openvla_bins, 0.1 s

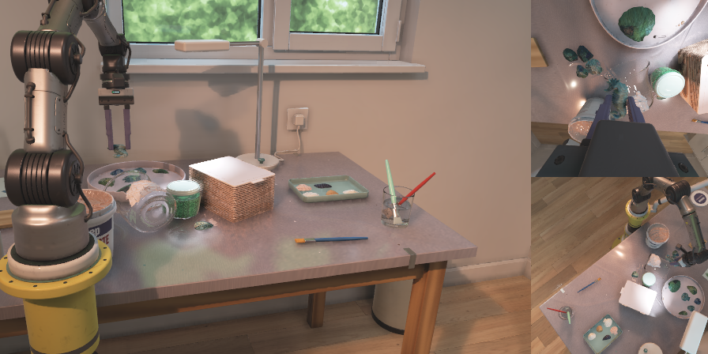R -360 -79 1186, 3 99 13, 96 -6 28, 28. Camera 541, 4 -94 -34

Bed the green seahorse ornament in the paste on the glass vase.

137 132 122 128 117 123 80
